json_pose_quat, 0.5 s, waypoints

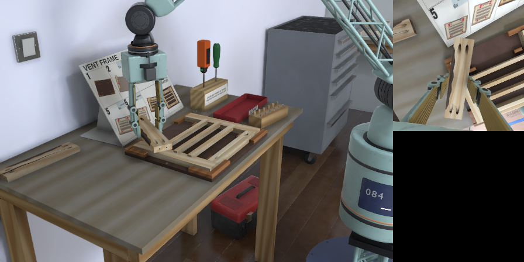R 528 -660 107, 1 1 -100, -85 53 0, 57. Camera 1458 133 627, -77 -50 -40, -54 84 -1
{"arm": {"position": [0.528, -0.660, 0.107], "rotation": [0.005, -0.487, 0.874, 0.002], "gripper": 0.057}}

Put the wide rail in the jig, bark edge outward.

{"arm": {"position": [0.433, -0.684, 0.100], "rotation": [-0.002, -0.209, 0.978, 0.001], "gripper": 0.038}}
